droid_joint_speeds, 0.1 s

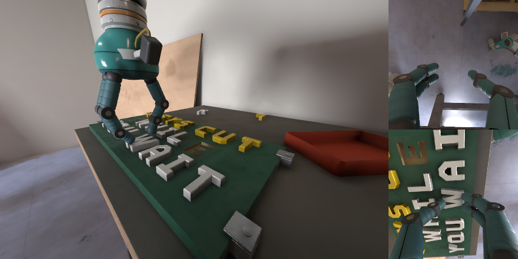R joints 119 6 -70 80 88 -94 -56, 360 201 48, -1 1 -100, -91 41 1, 29, tips 0 -23 145, 12 23 147, -12 22 147. L joints 80 143 -76 98 -58 78 -139, 251 636 153, 0 0 -100, -43 -90 0, 56, tips 0 37 145, 12 -35 147, -12 -36 146. Torso joints 385. Base. Camera 183 31 130, 88 32 -34, 34 -94 0

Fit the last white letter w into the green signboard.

[0.00, 0.01, 0.01, 0.01, 0.00, -0.01, 0.01, 0.85, 0.000, 0.000, 0.000, 0.000, -0.010, 0.000, 0.000, 0.000, 0.000, 0.00, 0.00, 0.00, 0.01, 0.00, 0.00, 0.01, 0.56, 0.000, 0.000, 0.000, 0.000, 0.000, 0.000, 0.000, 0.000, 0.000, 0.000, 0.000, 0.000, 0.00]
